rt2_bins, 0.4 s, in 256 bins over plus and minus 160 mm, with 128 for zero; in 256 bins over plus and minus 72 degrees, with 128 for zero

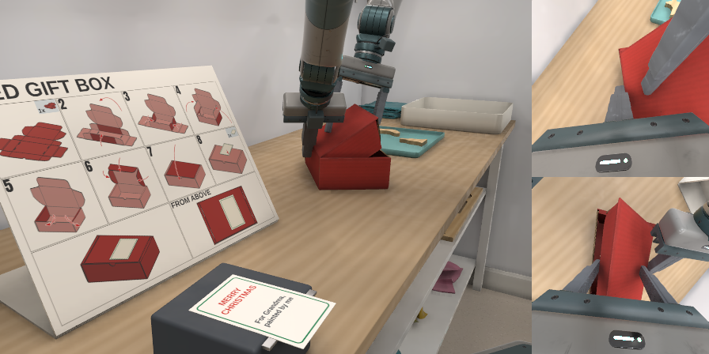R 559 -20 101, 11 29 -95, 87 44 24, 92. L 651 17 56, 27 -53 -81, -89 -45 0, 0. Base. Camera 299 1039 315, 39 -87 -29, -91 -41 0

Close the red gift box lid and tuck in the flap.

0 128 127 118 128 129 128 73 128 128 128 128 128 128 255 128 128 128
